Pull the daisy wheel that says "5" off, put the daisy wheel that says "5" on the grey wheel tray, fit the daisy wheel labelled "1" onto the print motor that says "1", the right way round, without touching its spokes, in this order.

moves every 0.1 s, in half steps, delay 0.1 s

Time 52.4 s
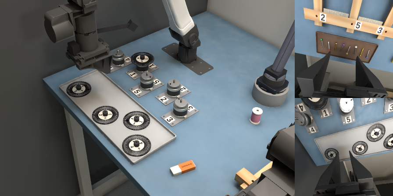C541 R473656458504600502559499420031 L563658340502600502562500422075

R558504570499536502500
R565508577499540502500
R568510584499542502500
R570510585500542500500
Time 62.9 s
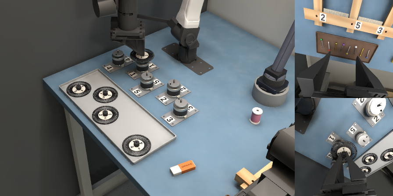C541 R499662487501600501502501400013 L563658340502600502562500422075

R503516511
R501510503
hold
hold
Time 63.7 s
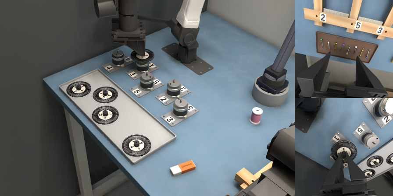C541 R499666490502600501505501400013 L563658340502600502562500422075

R500510500501500498500
R501510498
hold
hold
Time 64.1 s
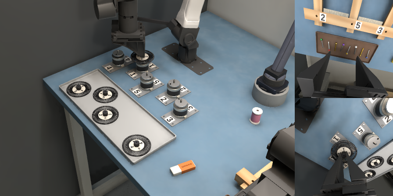C541 R499667490502600501505501400013 L563658340502600502562500422075

hold
R505516503502500497500
R510524506503500495500
R514530508504498493500
R517532510505498491500
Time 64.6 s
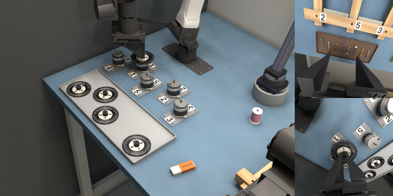C541 R499668491502600501505501400013 L563658340502600502562500422075

R520536513506498490500
R519534514
R510512506503500495500
R500498500498500499500
R497494498
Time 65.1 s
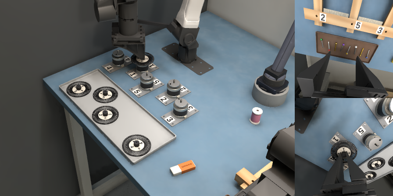C541 R499669491502600501505501400013 L563658340502600502562500422075

R496494500499500502500
hold
hold
R496496500499500502510
R496496500499500502507
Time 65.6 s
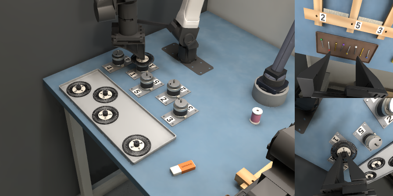C541 R499669491502600500505500400013 L563658340502600502562500422075

hold
hold
R497492498
R497476501
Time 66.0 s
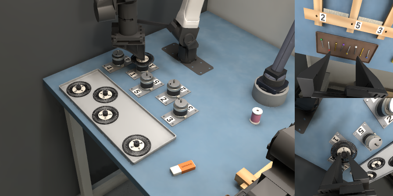C541 R499669491502600500505500400020 L563658340502600502562500422075

R499460502500500500540
R500442500500500500540
R502436501500500500540
R503440499499500502526
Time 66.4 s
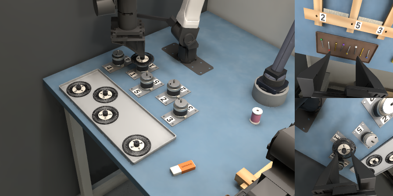C541 R499664491502600500505500400038 L563658340502600502562500422075

R500454500
R500472500
R500486500500500500500
hold
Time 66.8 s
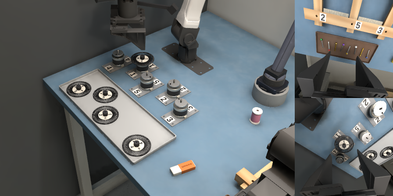C541 R499655491502600500505500400075 L563658340502600502562500422075

hold
hold
hold
hold
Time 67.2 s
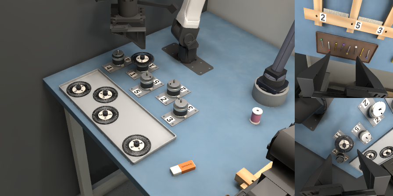C541 R499654491502600500505500400075 L563658340502600502562500422075

hold
hold
hold
hold
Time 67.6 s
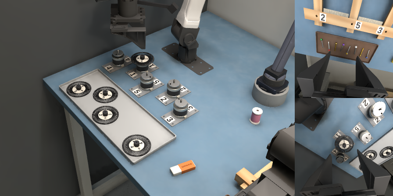C541 R499654491502600500505500400075 L563658340502600502562500422075

done
